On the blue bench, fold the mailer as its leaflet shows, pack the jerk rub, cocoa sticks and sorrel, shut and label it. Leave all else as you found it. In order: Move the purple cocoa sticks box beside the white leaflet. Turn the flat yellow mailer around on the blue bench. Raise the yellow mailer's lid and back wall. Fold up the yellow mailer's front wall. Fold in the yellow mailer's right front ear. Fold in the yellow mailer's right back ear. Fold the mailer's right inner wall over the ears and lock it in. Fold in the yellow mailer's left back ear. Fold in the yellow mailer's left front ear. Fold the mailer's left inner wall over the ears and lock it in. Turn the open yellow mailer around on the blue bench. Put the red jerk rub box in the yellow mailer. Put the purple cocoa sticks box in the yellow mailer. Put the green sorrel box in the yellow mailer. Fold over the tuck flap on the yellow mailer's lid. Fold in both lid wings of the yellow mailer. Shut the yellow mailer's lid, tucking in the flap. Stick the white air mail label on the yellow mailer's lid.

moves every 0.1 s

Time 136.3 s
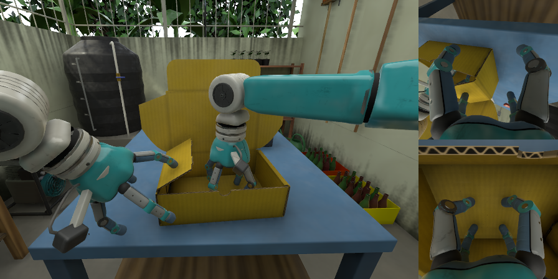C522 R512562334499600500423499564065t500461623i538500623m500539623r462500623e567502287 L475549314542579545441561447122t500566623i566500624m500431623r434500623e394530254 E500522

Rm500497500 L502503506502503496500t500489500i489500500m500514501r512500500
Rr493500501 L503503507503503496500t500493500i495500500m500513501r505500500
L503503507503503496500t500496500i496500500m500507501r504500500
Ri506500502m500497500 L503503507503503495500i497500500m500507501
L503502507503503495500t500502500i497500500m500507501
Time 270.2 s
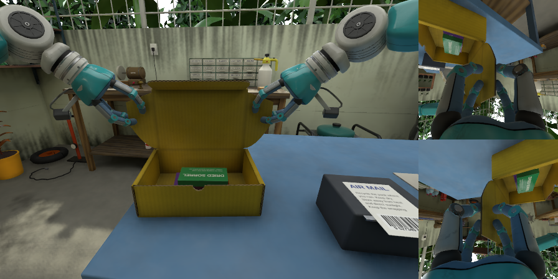C522 R533523354435570531425449457032t500475623i519500623m500520623r478500623e612476281 L459522353564570532424551541033t500525623i521500623m500479623r479500623e389500274 E500522

Ri495500500m500495500r504500500 Li495500500m500504500r504500500
R500499499i495500500m500495500r504500500 Li495500500m500504500r505500500
Ri495500500m500494500r504500500 Li495500500m500504500r505500500
Ri495500500m500494499r504500500 Li495500500m500504500r505500500
Ri495500500m500494499r504500500 Li495500500m500505500r505500500
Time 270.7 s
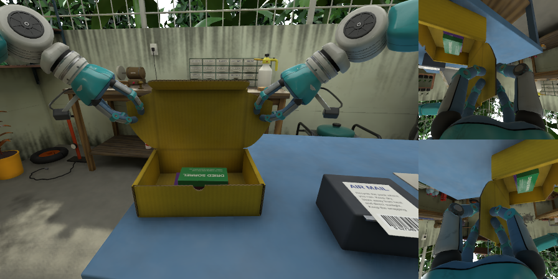C522 R533523354435570531425449457026t500475623i512500623m500514624r483500623e612476281 L459522353564570532424551541028t500525623i514500623m500484623r485500623e389500274 E500522

Ri495500500m500494499r505500500 Li495500500m500505500r505500500
Ri494500500m500494500r505500500 Li495500500m500505500r505500500
Ri494500500m500494500r505500500 Li495500500m500505500r505500500
Ri494500499m500493499r505500500 Li494500500m500505500r501500500
R501499499m500492499r501500500 Li494500500m500505500
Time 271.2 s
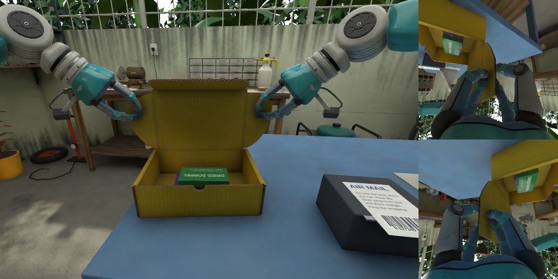C522 R533523354435570531425449457022t500475623i505500624m500510625r488500624e612476281 L459522353564570532424551541022t500525623i507500624m500490624r488500624e389500274 E500522

Rt500504499i494500497m500492496r506500497 Li495500499m500506499r500500499
Rt500510496i486500490m500483489r514500491 Li496500499m500507499
Rt500515493i479500484m500476482r522500485 Lt500497499i493500496m500507496r508500496
Rt500514493i478500483m500475482r522500485 Lt500491496i485500490m500515490r517500491
Rt500506497i485500490m500483489r516500491 Lt500485494i478500484m500522484r524500486
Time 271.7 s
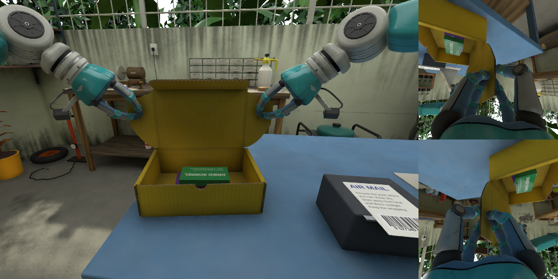C522 R533523354435570530425449457012t500482620i504500622m500508623r490500622e612476281 L459522353564570532425551541016t500521621i504500623m500492624r490500623e389500274 E500522

Rt500505498 Lt500486494i478500483m500524483r524500484
R501498500t500506497i483500488m500481487r517500489 Li478500484r523500485
R501498498501502499500t500508497i481500487m500479486r520500488 L499498498500498500500t500492496
R502498489501508499500t500509496i479500485m500477484r522500486 L503498491500492500500
R503498480501515500500e515474491 L506498483501486501500
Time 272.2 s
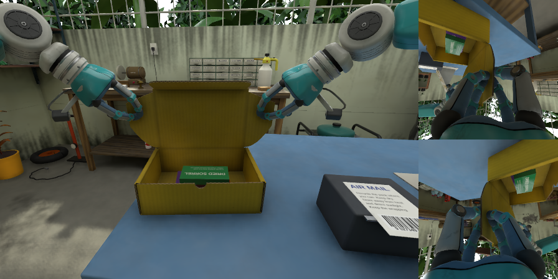C522 R533523351438570536422450463012t500482621i504500622m500508623r490500622e614474279 L460523351562570536422551536012t500517620i504500623m500492624r491500623e388500273 E500522

R503498474500518500500e515470490 L508498479501483500500
R501498474500518500500t500507497i481500487m500479486r519500488e512482491 L508498481501482499500
R498499478501519501500t500506497i483500488m500481487r517500489e509499494 L508499486502480498500
R496499483502521502500t500505497i484500489m500482488r516500490 L509499489503478498500
R492498487503523503500 L510499489505477497500
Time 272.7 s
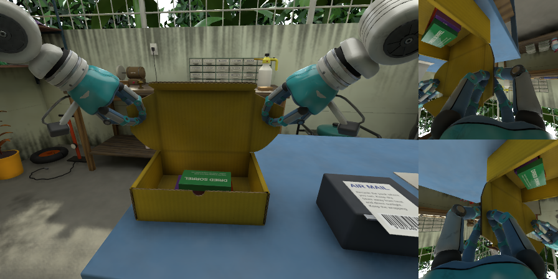C522 R533523340454569556414449491012t500482621i504500622m500508623r490500622e620468276 L464522343547566558415552508012t500517620i504500623m500492623r491500623e384504268 E500522

R489498489505524504500t500507497i482500488m500480487r518501489 L511499490507477496500
R486499490507525505500t500508496i480500485m500478485r520501487 L512499490509477495500
R484499491510525505500t500508496i479500484m500478484r521501486 L514499491510477495500t500495497m500522484
R483499492512524504500m500478484r522501485 L515500492512477495500t500496498
R483500493513524504500r521501486 L515501493513478496500
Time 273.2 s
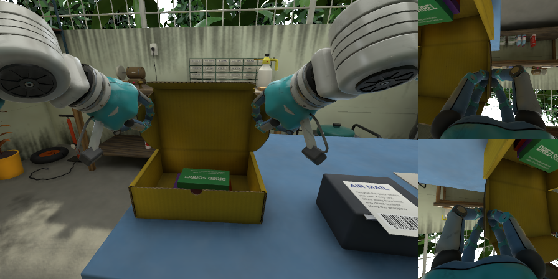C522 R528523336481555581421442521007t500486619i504500622m500507623r490500622e611484281 L470523340521550584422561483007t500514618i504500623m500493623r490500623e394518266 E500522

R483501494514523504500t500504499r521501486 L513502493513482497500r523499485
R484501494514521502500t500502499r521501485e457527511 L511503492511487498500t500499500
R488503491512513501500r522501485e468518506 L507505490509493499500r523499484
R492505489510505500500i478500484r522502485 L504506488507498500500r524499483
R495508487508501500500t500501500r522502485 L504508487507501500500i477499483r524499483
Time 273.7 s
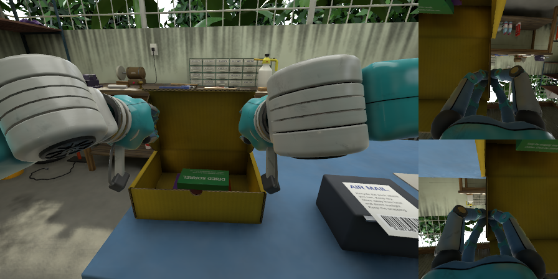C522 R524526333502536593430434527006t500487618i504500622m500507623r489500623e595497285 L472525335507534594428567481006t500513618i504500623m500493623r490500624e403529262 E500522

R496509486508500499500i478501484r522502485 L503511487508501500500i477499483r524499483
R496510487508499499500i478501484r523502485 L502511487508502500500i477499483r524498483
R496511487508498499500i478501484r523502485 L502511488508502501500i477499483r524498483
R497512488508498499500i478501484r523502485 L502512490508502501500i477499483r524498483
R498513490508498499500i478501483r523503484 L502512491507503500500i477499483r525498483
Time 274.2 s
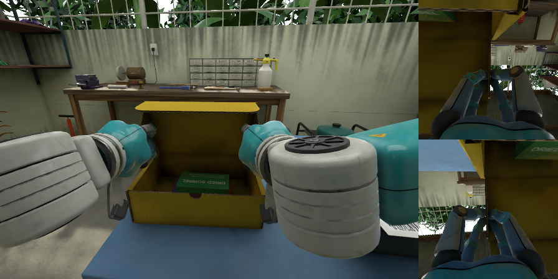C522 R523531327501521598430430516007t500487619i504500622m500507623r489500623e593504282 L472531330509519598429570492007t500513619i504500623m500493623r490500623e401534253 E500522

R499513491507497499500i478501483r523503484 L501512492506503500500t499500500i477498483r525498483
R499513492506497498500i478502483r523503484 L501511494505503501500i477498483r525498483
R499513493504497498500i477502483r523503484e498506498 L501511495505503501500i477498482r525498483
R498512494503497499500i477502483r523503484e498504499 L501510495504503501500i477498482r524497483
R498508496t499501499i477502483r523503484 L502506497i476498482r524497483
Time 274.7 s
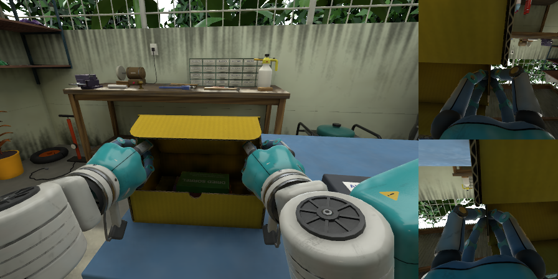C522 R523536324498510599430429505007t500487619i504500623m500507623r489500622e593508281 L471536327512510599430571501007t500514619i505500623m500494623r490500623e398537247 E500522

Rt499501500i477502483r523503485 Li476498482r524497483
R499503500t499500500i477502483r523504485 Li476498482r524497483
Rt499500500i477502482r523504484 Li476497482r524497483
R499503500499500498500t499504498i473502478m500474481r529503478 L502500500500501501500i481498487m500517489r519498488
Rt499513492i464502463m500465466r537503464 L502500500501502501500i493499496m500506497r507499497
R498503499t499514491i463502460m500464464r538502461 L501499501502504501500t500501500i501500500m500499500r499500500
Rt499511493i463502460m500464464r539502461 L500498502503505501500t500502500i502500500m500498500r498500500
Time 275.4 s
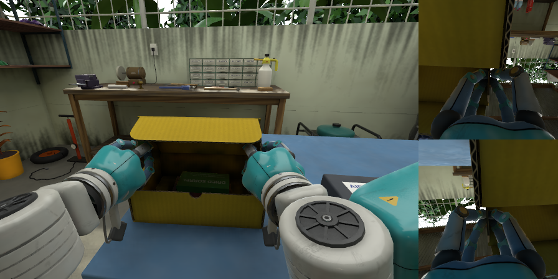C522 R524536324498509600430429505003t500489618i504500622m500506622r490500622e593508280 L471536327515508599430571505009t500514619i506500624m500492623r490500623e397536246 E500522

Rt499510494i463502459r537503463 L499498502503504500500t500504500i503500499m500497499r496500499
Rt499509494i463502459r537503463 L498498497503503500500t500505500i503500499m500497499r496500499
Rt499509495i463502459r537503464 L496498490503503500500t500515503i519500500m500482500r483500500
Rt499509495i462502459r537503464 L494498479t500524504i529500500m500474500r472500499e488499487
Rt499508495i462502458r537503463 L492498471501501500500t500522503i527500500m500475500e485499482
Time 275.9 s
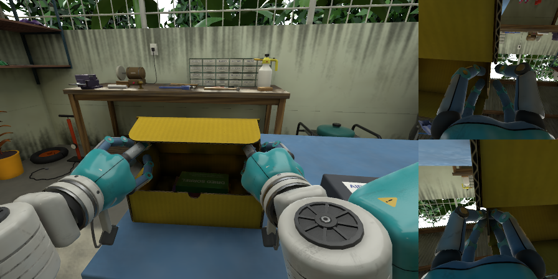C522 R523536324498509600430429505003t500489618i504500622m500506622r490500622e593508280 L470535324520503598431571512028t500524621i516500623m500483623r479500623e392535242 E500522

Rt499508495i462502458r537503463 L488498470499504501500t500513502i518500500m500483500r486500500
Rt499508495i462502458r537503463 L482497474497509502500t500503500
Rt499508495i462502458r537503463 L471494484493518503500t500498500r500500501e448461480
Rt499508496i462502458r537503463 L464490493488524505500e440440483
Rt499507496i462502458r537503463 L470483499484518505500e451428505
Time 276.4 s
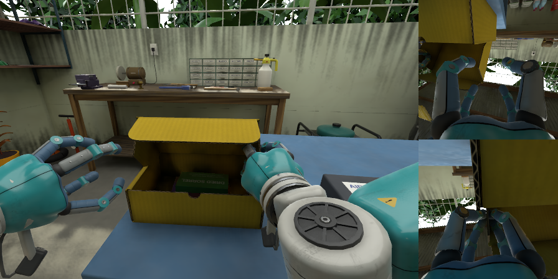C522 R523536324498509600430429505003t500489618i504500622m500506622r490500622e593508280 L458533312543515589431569521065t500539623i538500623m500462623r461500623e370519232 E500522

Rt499507495i462502457r537503462 L483476506481508505500e470428529
Rt499507496i462502457r537503463 L495471513478496507500e492441547
Rt499507496i462502457r537503463 L503468516475488508500
Rt499507496i462502457r537503462 L507467517474484509500
Rt499506496i462502457r537503462 L508465517473483510500
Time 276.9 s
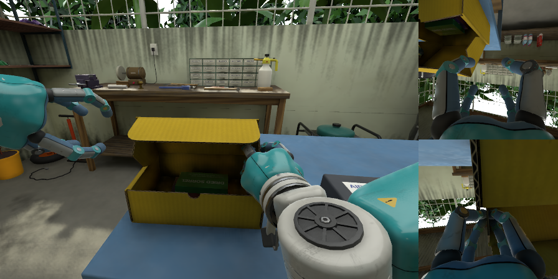C522 R523536323498509600430429505003t500489618i504500622m500506622r490500622e593508280 L454518318532553578424564487064t500539623i538500623m500462623r461500623e368490257 E500522

Rt499506497i462502457r537503463 L509464517473483510500
Rt499506497i462502457r537504462 L512465517473483509500e545460552
Rt499506497i462502457r537504462 L523476512473488508500e549466545
Rt499506497i462502457r537504462 L536488506473493506500
Rt499505497i462502457r537504462 L545499502473497504500
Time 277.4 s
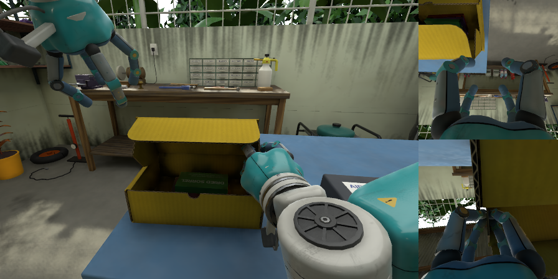C522 R523536323498509600430429505003t500489619i504500622m500506622r490500622e592508280 L464505325504588546424533443064t500539623i538500623m500462623r461500623e393473283 E500522

Rt499505497i462503457r537504462 L550504499474499502500
Rt499505497i462503456r537504462 L552506499474500502500e562494521
Rt499505497i462503456r537504462 L551506499475500502500e562490515
Rt498505498i462503457r538504462 L534504499483500501500e543492508
Rt498504498i462503456r537504462 L513501500
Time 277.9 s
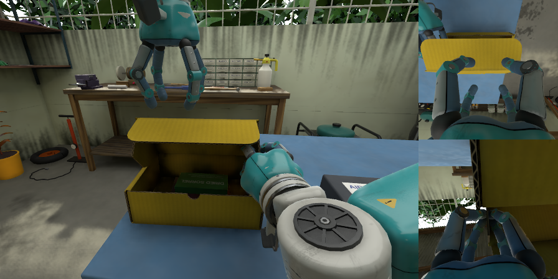C522 R523536323497509600430429505004t500489619i504500622m500506622r490500622e592508280 L489509323500600504424502435064t500539623i538500623m500462623r461500623e424469293 E500522

Rt498504498i462503456r537504462
Rt498504498i462503456r538504462 L499498500
Rt498504498i462503456r538504462
Rt498504498i462503456r538504462 L499504497
Rt498504498i462503456r538504461 L498511495501499500500
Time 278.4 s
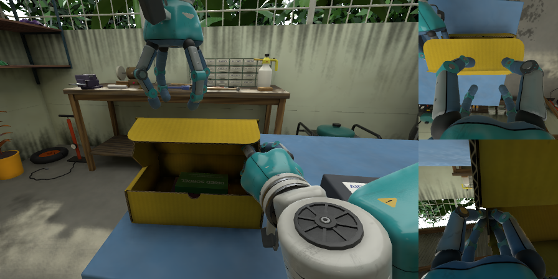C522 R523536323498510600430429505004t500489619i504500622m500506622r490500622e592508280 L490510323500600503424502435064t500539623i538500623m500462623r461500623e424470293 E500522

Rt498503498i462503455r538504461 L498514494502499500500
Rt498503498i462503455r538504461 L498513494
Rt498503499i462503456r538504462 L499510496502500499500
Rt498503499i462503456r538504461 L500509498502500499500
Rt498503499i462503456r538504461 L500505499
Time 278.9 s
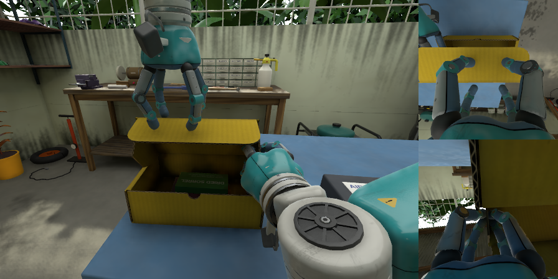C522 R523536323498510600430429505004t500489619i504500622m500506622r490500622e593508280 L489517321501600507425505435064t500539623i538500623m500462623r461500623e421474293 E500522

Rt498503499i462503456r538504461
Rt498503498i462503455r538504461
Rt498503498i462503455r538504461
Rt499502498i465503462m500468470r535504467
R500502500500499498500t499501500i482502488m500484490r517502490
R500501500502498498500t500500501i501500500m500501500r499500500
R499500500503498498500t500498501i502500500m500502500r498500500
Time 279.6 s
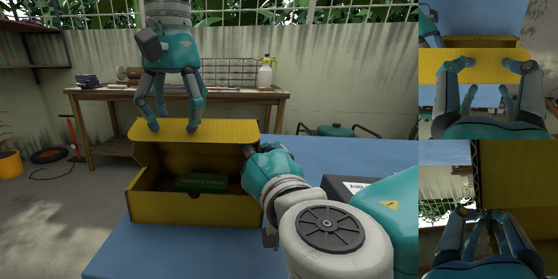C522 R523536323496508600430429503006t500488619i505500623m500507623r490500622e593508280 L489517321501600507425505435064t500539623i538500623m500462623r461500623e421474293 E500522

R499499500503498499500t500497500i503500500m500502499r497500500
R499499496502499499500t500495500i503500499m500502499r496500500
R500498490502499499500t500486502i517500500m500515500r487500500
R501498479502499500500t500477503i526500500m500524500r476500500
R503498470502499500500t500472503i531500501m500530501r472500500e506517488 Li501500500
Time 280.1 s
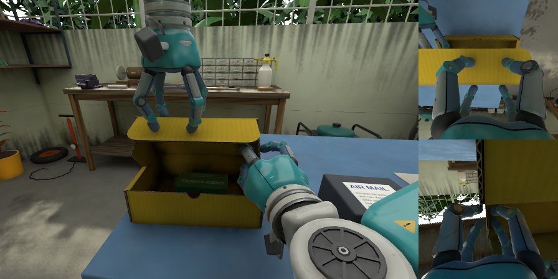C522 R523536319494503600429429498032t500474622i519500623m500519623r477500623e593510279 L489517321501600507425505435064t500539623i538500623m500461623r461500623e421474293 E500522

R507496468499497499500t500474501i529500500m500528500r474500500e517520481
R514493471496494499500t500485500r484500500e530514478
R524487480491487498500t500496500e552490480
R534480489485481496500m500505500
R534478500481485499500 L500499499
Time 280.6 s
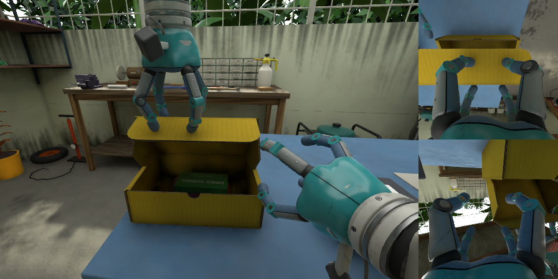C522 R532531307476517596427431494082t500452623i547500623m500547623r453500623e615507269 L489517321501600507425505435065t500539623i539500623m500461623r461500623e421474293 E500522

R526481510479494505500
R517486520478505510500 L499502498503500500500
R512489528477514513500e503468508 L499505496507500500500
R510490532477518514500 L499508494508500500500
R509490533477519513500 L499508494508500500500
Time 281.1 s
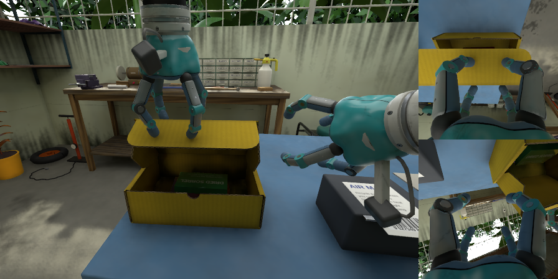C522 R542524318478549584444423531082t500452623i547500623m500548623r453500623e625485270 L489519320501599515425511435065t500539623i539500623m500461623r461500623e419475292 E500522

R510492533476520513500 L500508494509500500500m500501500
R509492532476520514500 L500508494509500499500i499500499
R504492530479520514500 L500509495509500499500
R499492527481521514500 L500509495509500500500i499500500
R492494524483524514500e475496519 L499508495509500500500i498500500
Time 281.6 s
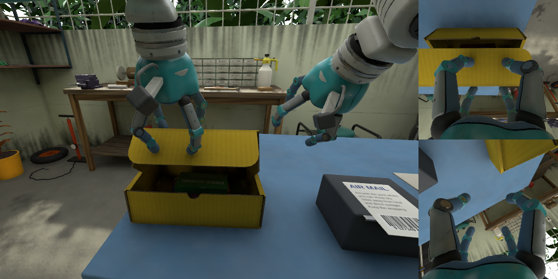C522 R545521333489574566479433571082t500452623i547500623m500548623r453500623e619478276 L489523318502595530425521438065t500539623i540500623m500461623r461500623e416478292 E500522

R485495520486527513500 L499508495509499499500
R479496517489528512500 L499508495509499499500m500502500
R476496516490528511500 L499508496509500500500
R476497515490529511500 L500506497506500500500
R475497515490529511500 Li498500500r501500499
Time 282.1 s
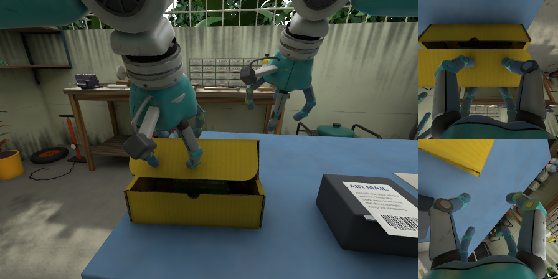C522 R535520344500588547539456581082t500452623i547500623m500548623r453500623e599480287 L489528316503589545425532442065t500539623i539500623m500461623r461500623e414481291 E500522

R475498515491528511500 Li498500501
R474499513491527510500
R469505508491520507500e457499508 Lr501500500
R462512501491511504500e456500505
R457518496491504502500
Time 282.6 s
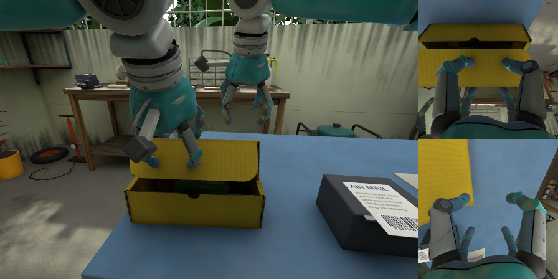C522 R518522349503596529574478563082t500452623i547500623m500548623r453500623e576480292 L489528316503589546425533442065t500539623i539500624m500461623r461500623e414481291 E500522

R455521494491501501500
R468515495494500501500
R487505498
R499499500
hold
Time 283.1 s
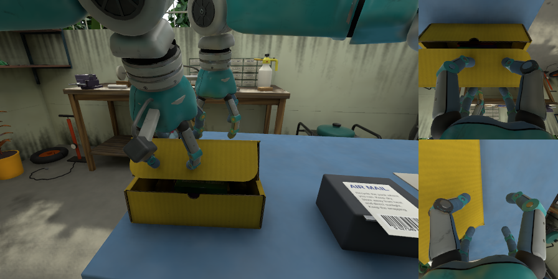C522 R505529347502598520575485564082t500452623i547500623m500548623r453500623e561482292 L489528316503589546425532442064t500539623i538500624m500461623r461500623e414481291 E500522

Li499500499
hold
R501500497
R500505493 Lr501500501
R500509490
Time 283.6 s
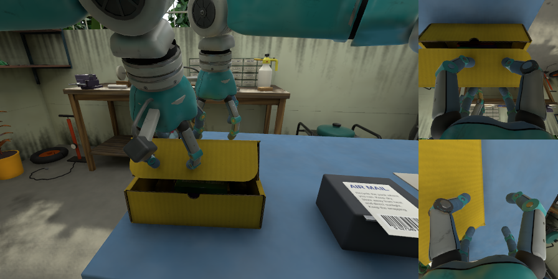C522 R505529347501598521575485564082t500452623i547500623m500548623r453500623e562483291 L489528316503589545425532442064t500539623i539500623m500461623r461500623e415481291 E500522

R500509491
R500506493
R500502496
hold
Rt500499500
hold
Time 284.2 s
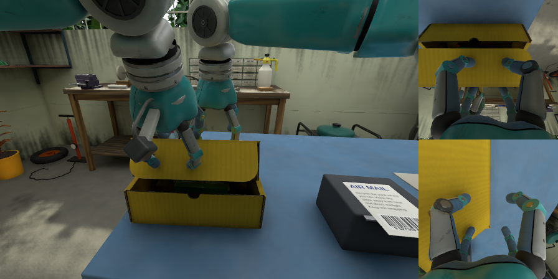C522 R505533343501598521575485564082t500453623i547500623m500548623r453500623e564485291 L489528316503589545425532442064t500539623i539500623m500462623r461500624e415481291 E500522

L500499499503500500500
R500500499 L500499499510500499500m500500501r501500499e499498500
L499500499516500499500
R500501499 L499500500518500499500m500499500r500500499
L500500500516500499500i499500501r499500500
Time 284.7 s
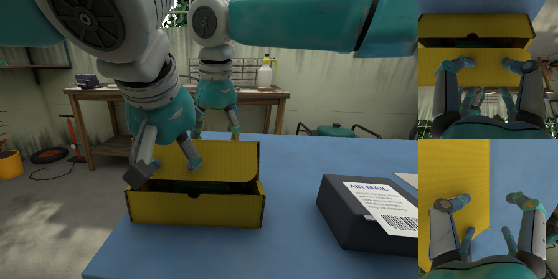C522 R505533344501598521575486564082t500453623i547500623m500548623r453500623e564485291 L489528316504578562426544450064t500539623i539500623m500461624r462500623e414481291 E500522

R500502500t500498500 L500502500511500499500
R500503500 L500504500506500500500
R500503499 L500505500
R500503499 L500505501501500500500
Rt500497500 L500505504
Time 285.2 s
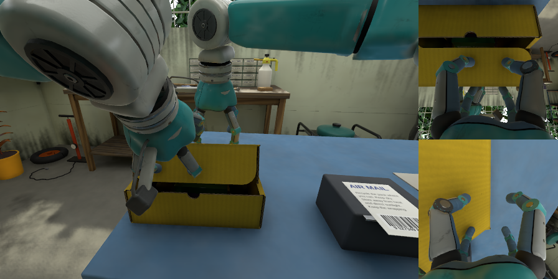C522 R505534344501598520575486564082t500453623i547500623m500548623r453500623e564486291 L489530317505571570426550455065t500539623i539500624m500461623r461500623e415484291 E500522

R500502500 L500504506501499500500
L500503506i498500500
Rt500497501 L500502505
R500501499
hold
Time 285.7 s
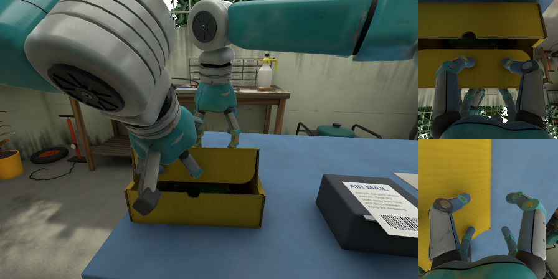C522 R505535344501598521575486564082t500452623i547500623m500548623r453500623e563486291 L489532319505571570426550455065t500539623i539500623m500461623r461500623e415485290 E500522

L500499501
hold
L500500500i498500499
R500503498t500497500 L500503500
R500505497 L500507499
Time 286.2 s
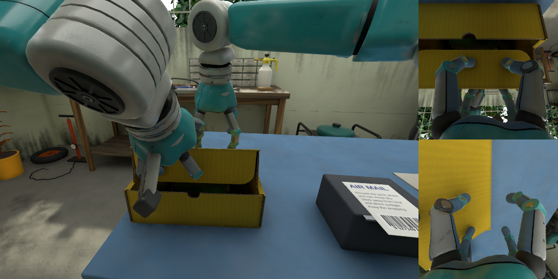C522 R505535343501598520575486564082t500452623i547500623m500548623r453500623e564486291 L489533319505571570426550455065t500539623i539500623m500461623r461500623e415485290 E500522

R500506497 L500508499
R501506497 L500508498i498500500
R501506497 L500508498
R500505497 L500507498
Li497500500
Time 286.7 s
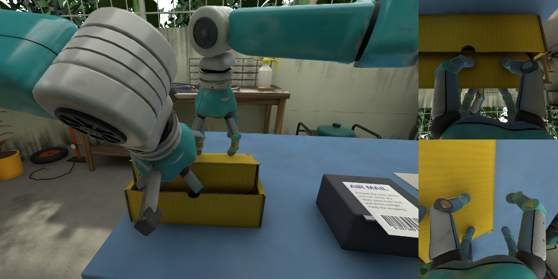C522 R505537342501598520576486564082t500452623i547500623m500548623r453500623e564488291 L489538318505571571426550455065t500539623i540500623m500461623r461500623e415488290 E500522

hold
Rt500496500
Rr499500501
L500497498
R500503498 L500493491
L496489486i496500500
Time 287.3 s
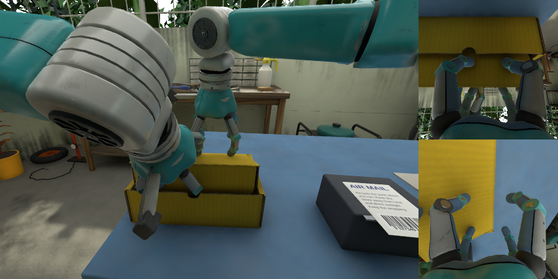C522 R505537342501598520575486564082t500452623i547500623m500548623r453500623e564488291 L488537316505571570426550455065t500539623i540500623m500461623r461500623e415488290 E500522

R500503498 L484488488e485492498
R500503498r498500500 L470489493i499500500e471488494
R500505497 L459491498500502501500i502500500e458486488
R500506497 L455492503501506504500e451483483
R500506497 L456492510502514508500e450475478
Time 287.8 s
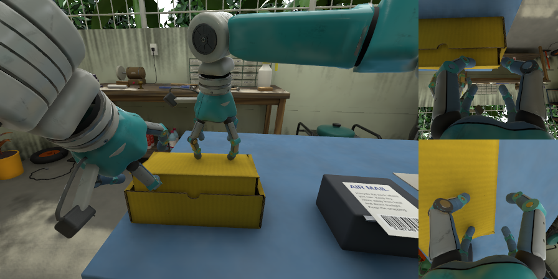C522 R505539342501598520575486564083t500452623i547500623m500548623r453500623e564489290 L475533313506571571424549457065t500539623i537500623m500461623r461500623e398482285 E500522

R500506497 L459492515502522513500e452468474
R500506498 L462493517502526515500e457467471
R500506498r497500500 L463494517503527516500e463468469
R500506497 L463494518503528516500
R500506497t500498500 L467493517502525514500
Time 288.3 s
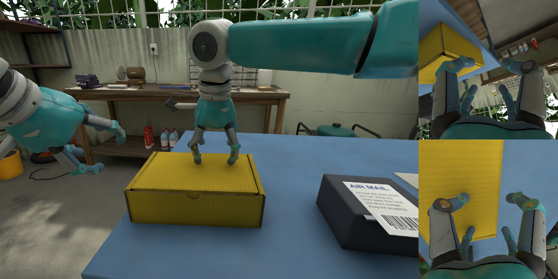C522 R505542341501598520575486564083t500451623i547500623m500548623r453500623e565490290 L451529323519570569403525502065t500539623i539500623m500461623r461500623e376465269 E500522

R500506498 L482495509502514508500
R500506499t500499500 L495497502
R500507499r497500500
R500508499
Rt500500501r496500500
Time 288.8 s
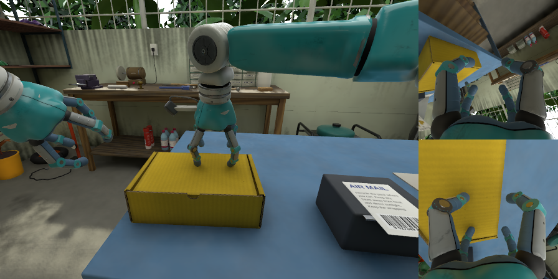C522 R505543341501598520575486564084t500451623i547500623m500548623r453500623e564491290 L446528326523570567403518514065t500539623i539500623m500461623r461500623e373461265 E500522

R500508498t500500501
R500508499501500499500
R501508499
Rt500499500
hold
Rr498500501 L501500501
hold
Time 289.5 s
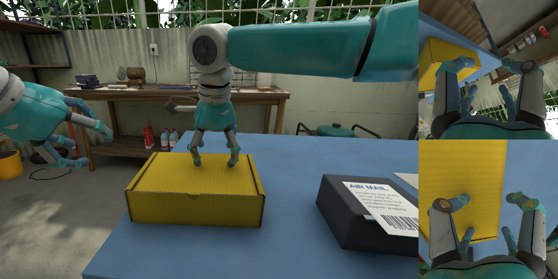C522 R504543341501598520575486565082t500452623i547500623m500548623r451500622e564491290 L447528326523570567403518514065t500539623i539500623m500461623r461500623e373461266 E500522

L500500501
Rr498500502
hold
Rt500501501i498500501m500499500r501500502
R501501500t500510501i490500501m500490500r510500501
R501491500t500512500i488500500m500488500r512500500
R503480500i488500500m500488500e507489503
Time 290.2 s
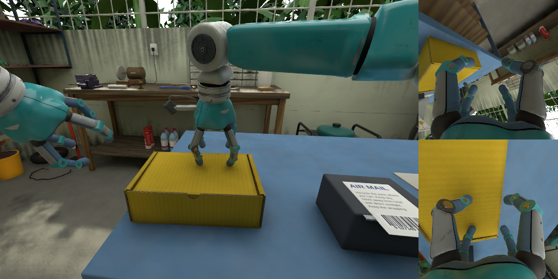C522 R505542341502598519575486565074t500456624i543500624m500543624r455500624e564491290 L447528326523570567403518514065t500539623i539500623m500461623r461500623e373462266 E500522

R506473498t500513499i487500499m500488499r512500499e510486504
R518473494t500512500i487500500m500487500r512500500e523489503
R532476492t500512500i488500500m500488500r512500500
R541477491t500505500i495500500m500495500r507500500
R543477489t500504500i496500500m500495500r505500500
